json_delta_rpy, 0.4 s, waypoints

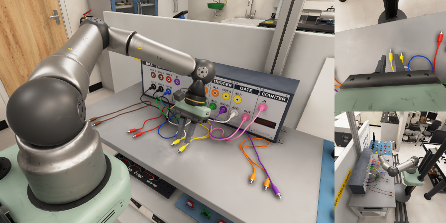R 382 -73 876, -37 3 -93, 8 100 0, 24. Base. Camera -78 -336 1306, 69 50 -53, 59 -81 1

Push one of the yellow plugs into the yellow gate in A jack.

{"arm": {"position": {"x": -1.7, "y": 0.0, "z": -40.8}, "rotation": {"roll": 0.1, "pitch": 0.3, "yaw": -0.5}, "grip": 0.17}, "base": {"forward": 0.0, "left": 0.1, "turn_left": 0.0}}
